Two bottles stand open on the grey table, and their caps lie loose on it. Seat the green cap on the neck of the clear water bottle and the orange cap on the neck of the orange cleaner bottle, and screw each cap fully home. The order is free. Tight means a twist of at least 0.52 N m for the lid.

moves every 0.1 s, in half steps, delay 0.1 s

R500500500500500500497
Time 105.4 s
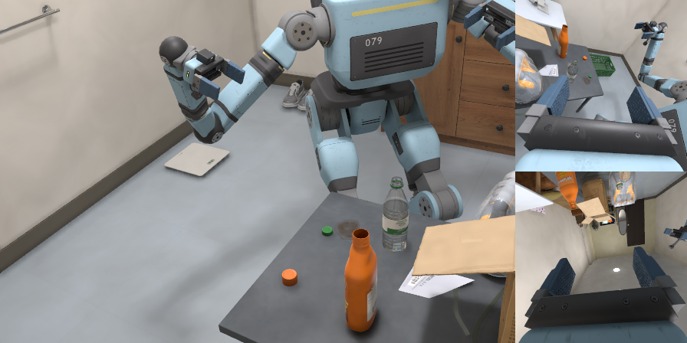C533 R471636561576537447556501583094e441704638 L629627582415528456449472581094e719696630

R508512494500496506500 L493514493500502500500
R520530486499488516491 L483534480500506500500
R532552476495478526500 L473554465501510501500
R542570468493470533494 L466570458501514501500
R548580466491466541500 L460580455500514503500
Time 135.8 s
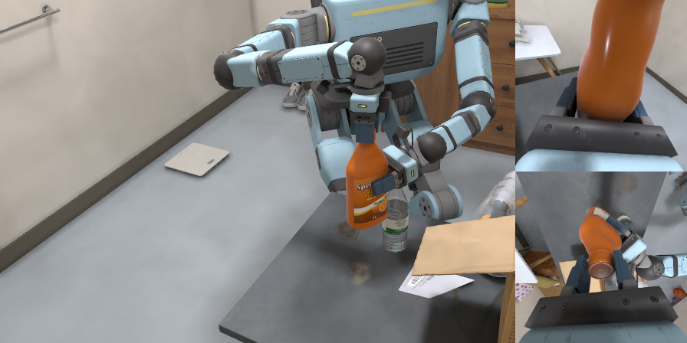C533 R546653511500600499536500593039e473632575 L544683511410517461460500592061e644695608

hold
hold
hold
hold
R500494503501538501500
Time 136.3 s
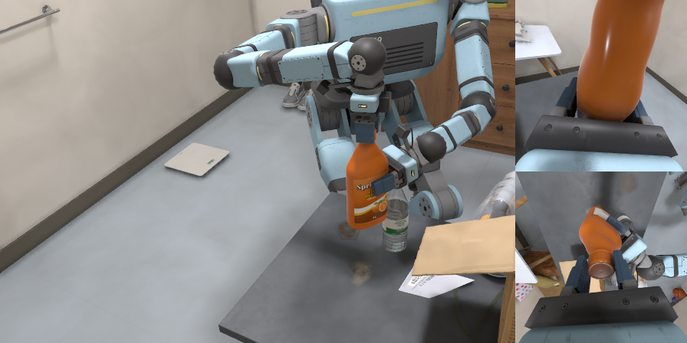C533 R546653511500600499536501593039e473632575 L544683511410517460460500592061e644695608

R501494504503578500500
R501494504503598500500
R500494503501604499500
R500494503501606499500
R500494503501602499500
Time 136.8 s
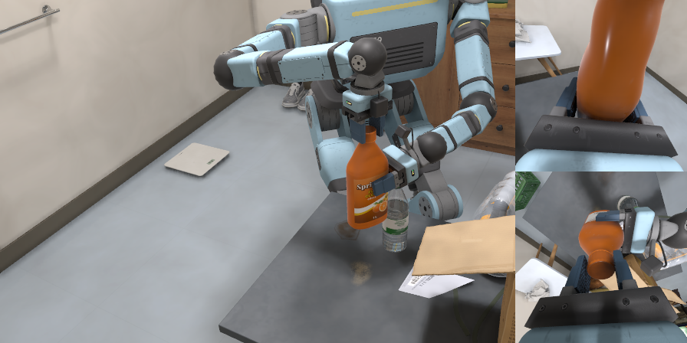C533 R546653511500600499591500541039e473632575 L545683511409517461461500592061e644695608

R501494501500590500500
R501494501500570500500
R501494501500542500500
hold
hold
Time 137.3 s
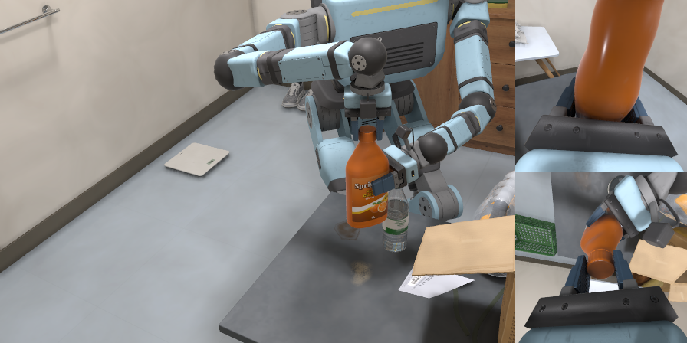C533 R546653511500600500599500484039e473632575 L545683511409516463463500593061e644695608

hold
L500498497501494499533
hold
hold
hold
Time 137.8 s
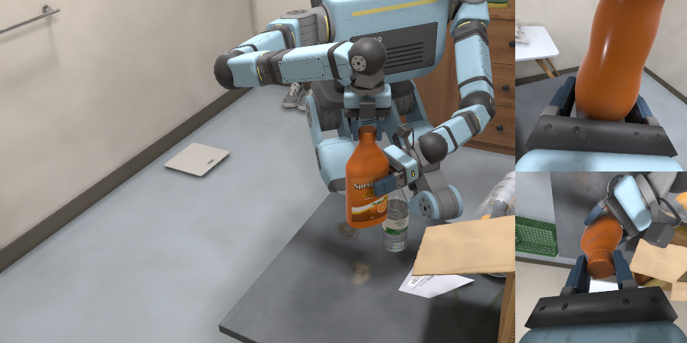C533 R546653511500600500598500482039e473632575 L544682511409517462462500592084e644695608

hold
hold
L504500504
L524500512
R500492503500502500500 L548498522
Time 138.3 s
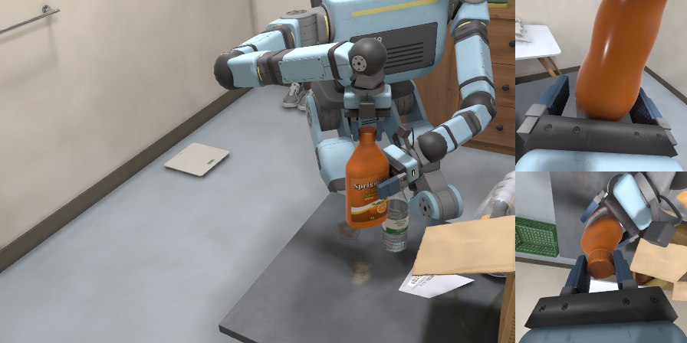C533 R546653511500600500598500481039e473632575 L546683511410517461460500592094e644695608

R500496500500512500500 L567498529
R497498497500524500500 L574498533
R491504494500540500500 L571500530
R489508492500554500500 L558498526
R489512486500562500500 L533498515
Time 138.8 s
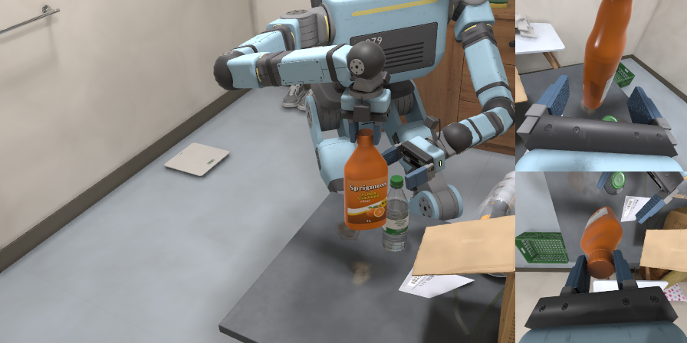C533 R545655510500600500591500458039e473632575 L564683519410517460460500592094e662703612

R488516480500566500500e499504501
R488518477500568500500e504502499 Le494506503
R487520473500568500500e506506497
R490520468500566500500e510506496
R490522465499566501500e515504493
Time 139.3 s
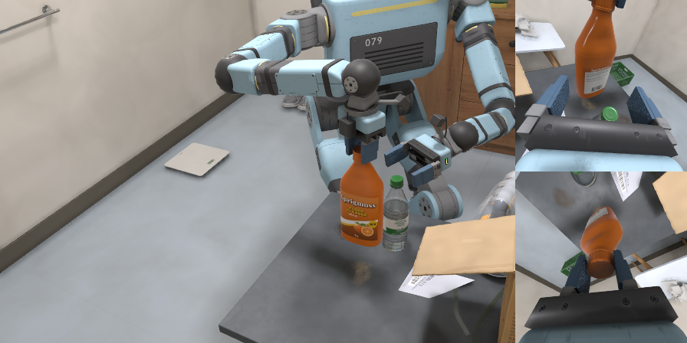C533 R541662503500600500547500412039e473635575 L566682519410517461460500592094e665705614

R488526461499568501500e520510491
R488526455500568500500e524512490 L501498501
R491528449499566499500e530510487
R492530448500566500500e535510487
R491536444500568500500e545512483
